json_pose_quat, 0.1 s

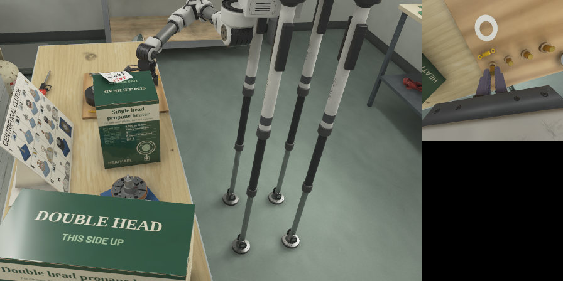R 585 -76 58, 0 0 -100, -4 -100 0, 11. Base. Camera 556 1378 1035, -14 -76 -64, -99 13 6
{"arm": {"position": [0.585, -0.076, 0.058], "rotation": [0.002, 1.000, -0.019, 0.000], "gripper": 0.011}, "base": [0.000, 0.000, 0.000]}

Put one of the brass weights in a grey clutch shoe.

{"arm": {"position": [0.586, -0.076, 0.097], "rotation": [0.001, 1.000, -0.016, 0.000], "gripper": 0.000}}
